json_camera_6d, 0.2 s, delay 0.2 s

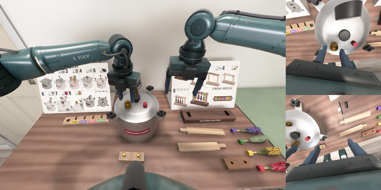R 137 -14 419, 0 76 66, 99 9 -10, 90. L -67 14 481, 0 75 66, 95 20 -23, 42. Base. Camera 568, 0 -76 -65
{"right": {"position": [0.137, -0.014, 0.419], "rotation": [0.131, -0.649, 0.749, 0.991, 0.087, -0.098], "gripper": 0.090}, "left": {"position": [-0.067, 0.014, 0.481], "rotation": [0.305, -0.626, 0.718, 0.952, 0.200, -0.230], "gripper": 0.042}, "base": [0.000, 0.000, 0.000]}

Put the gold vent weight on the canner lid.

{"right": {"position": [0.137, -0.014, 0.418], "rotation": [0.131, -0.650, 0.749, 0.991, 0.087, -0.098], "gripper": 0.090}, "left": {"position": [-0.116, 0.005, 0.410], "rotation": [0.304, -0.622, 0.721, 0.953, 0.198, -0.232], "gripper": 0.082}, "base": [0.000, 0.000, 0.000]}
